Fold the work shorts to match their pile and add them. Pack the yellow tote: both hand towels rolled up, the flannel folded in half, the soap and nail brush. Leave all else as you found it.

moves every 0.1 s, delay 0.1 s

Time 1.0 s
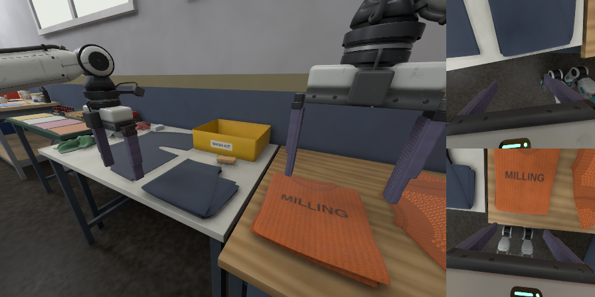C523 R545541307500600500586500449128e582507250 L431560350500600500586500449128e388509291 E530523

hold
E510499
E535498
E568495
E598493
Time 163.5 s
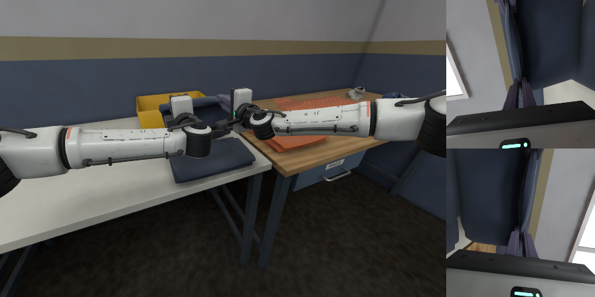C531 R498542408458500591500400500009e583523302 L459542388458500591500600500009e423530289 E491532

hold
hold
hold
hold
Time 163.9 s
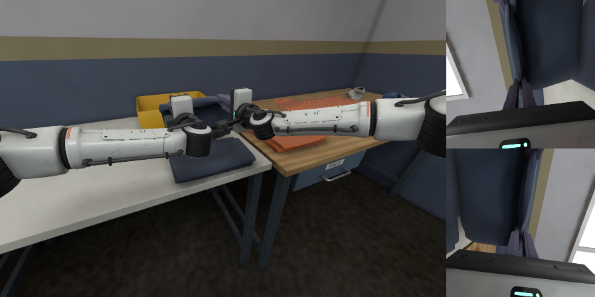C531 R498542408458500591500400500009e583523302 L459542388458500591500600500009e423530289 E491532

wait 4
R503505494 L502505493
R506510488 L505510487
R508513486 L506513485
R507512486 L506513485
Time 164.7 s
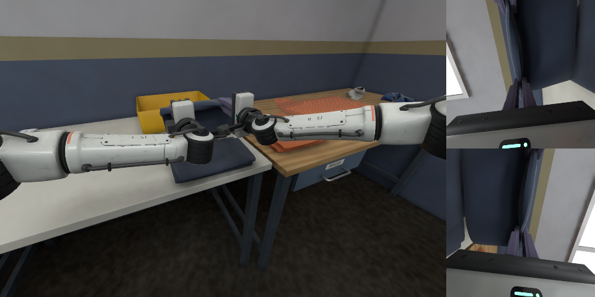C531 R499545404458500591500400500009e586524302 L460545384459500591500600500009e423531289 E491532

R507512486 L506512485
R507513486 L506512485
R508513486 L506513485
R507513486e508503497 L506513486
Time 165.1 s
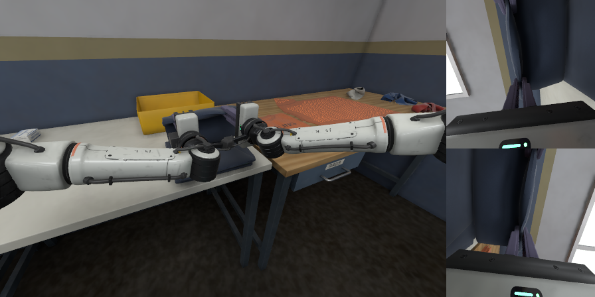C531 R502551398458500591500400500009e591527300 L463551378459500591500600500009e423534289 E491532

R507512486 L506512485
R507513486 L506512485
R507515487 L506514487e504503501
R506517489499500500500 L505516489499500500500
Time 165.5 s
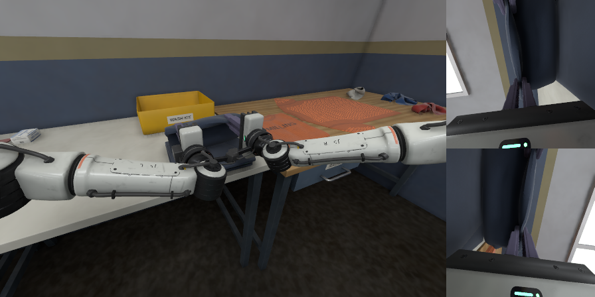C531 R505556392458500591500400500009e595528299 L466557371459500591500600500009e424536290 E491532

R505518490499500499500 L504517489
R505517490499500499500 L504517489499499499500
R506518489 L504517489499499499500
R506518489499501500500e504506499 L504517490
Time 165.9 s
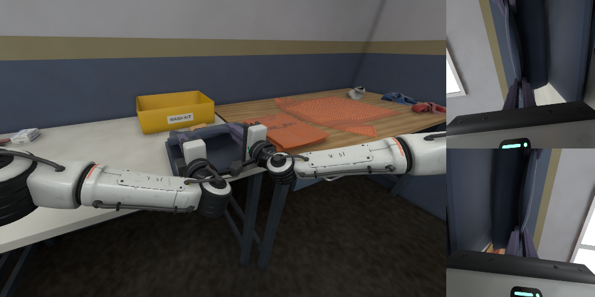C531 R507563387458502591499400501009e598532298 L468564367458502591501600498009e425539290 E491532

R505518490498501500500e503503499 L504517490499500500500
R505517490 L504517489
R505516492499500499500 L504515491499500499500
R504513493499500499500 L503512493498499499500
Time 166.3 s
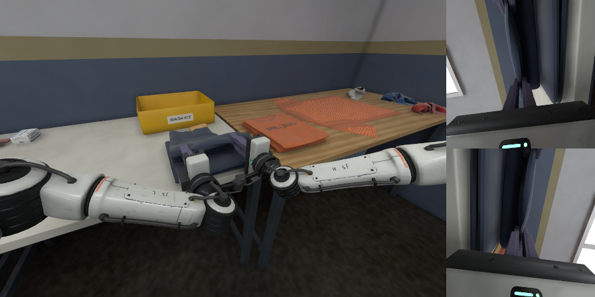C531 R509571383458503591499400503009e599535297 L469571362459503591502600497009e427543290 E491532

R503513494 L502511493
R503513494499500499500 L502512493499500500500
R503512494499500499500 L502512493499500500500
R503512493498501499500 L502512493499500499500
